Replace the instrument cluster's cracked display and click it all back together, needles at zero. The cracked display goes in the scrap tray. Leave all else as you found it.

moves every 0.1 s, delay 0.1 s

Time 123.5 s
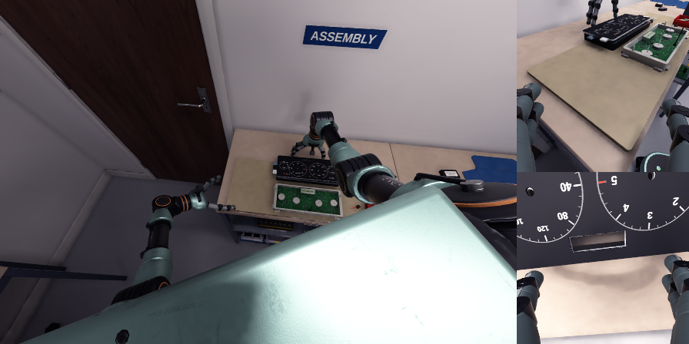C560 R561694388501600505402500518126t500425645i512574647m488574646e565610309 L466688334579542544548500413126t500575645i512426647m488426647e440626240 E480560

R500487496500506500500
R500491493500512501500
R499496490499518501500
R499498488498525501500
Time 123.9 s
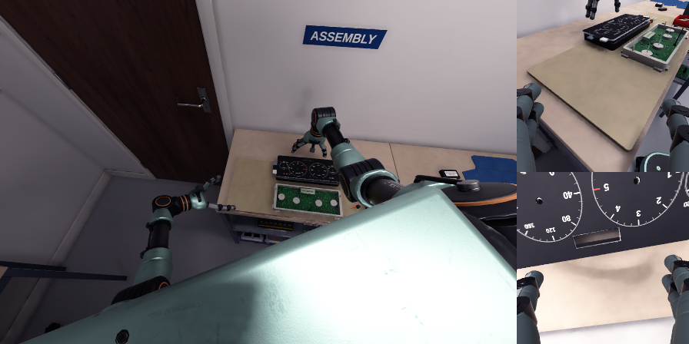C560 R561690386501600505405499530126t500425645i512574647m488574646e568612306 L466688334579542544548500413126t500575645i512426647m488426647e440627240 E480560

R498499486498530501500
R498499484498533501500
R498499482498536501500
R498498483498538501500
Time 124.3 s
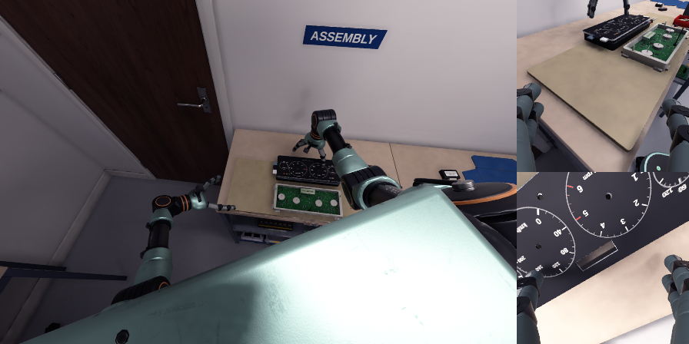C560 R560690380500600501428499570126t500425645i512574647m488574646e570615301 L466688334579542544548500413126t500575645i512426647m488426647e440626240 E480560

R498499483497538500500
R498499484497535500500
R498499484498534500500
R499499486498530499500
